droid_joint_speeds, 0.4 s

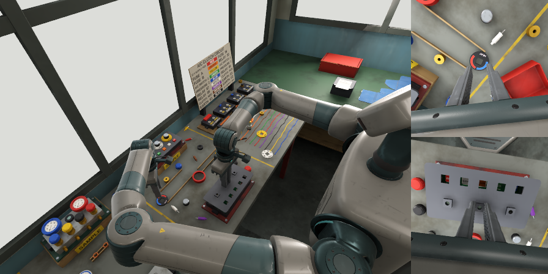R joints 84 18 -87 115 -96 93 -83, 485 0 89, 0 0 -100, 1 100 0, 18. L joints 94 30 -102 79 -85 80 -86, 707 193 83, 0 0 -100, -70 71 0, 32. Torso joints 715. Camera 166 483 907, 47 -56 -69, -80 -59 -7

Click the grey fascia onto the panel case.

[0.00, -0.01, 0.00, -0.01, 0.01, 0.01, 0.00, 1.00, 0.00, 0.00, 0.00, 0.00, 0.00, 0.00, 0.00, 0.75, 0.000]
